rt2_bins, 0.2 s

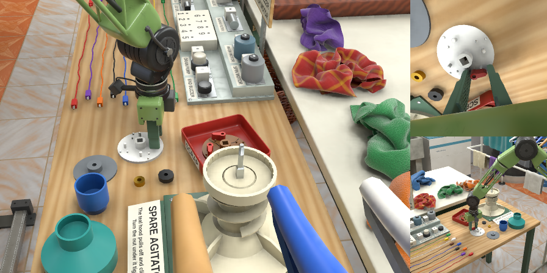R 871 187 10, 0 1 -100, 63 77 0, 34. Camera 480 -495 665, 47 61 -64, 79 -61 1

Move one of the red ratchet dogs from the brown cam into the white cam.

0 128 128 128 128 128 128 145
